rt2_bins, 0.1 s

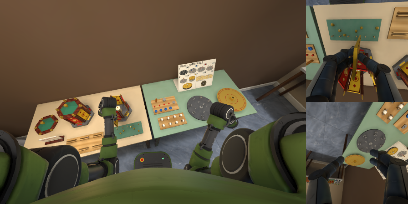R 314 -453 1160, 30 -30 -91, 70 71 0, 61, tips 0 -40 145, 12 38 147, -12 38 147. L 421 289 1033, 1 -10 -100, -9 99 -10, 1, tips 0 9 145, 12 -10 146, -12 -9 147. Base. Head -3 60. Camera 98 -4 1823, 50 -3 -87, -5 -100 0

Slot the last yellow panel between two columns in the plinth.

0 128 128 128 128 128 128 131 128 128 128 128 128 128 128 128 128 137 117 128 128 128 113 255 128 128 128 128 128 128 128 128 128 128 128 128 128 128
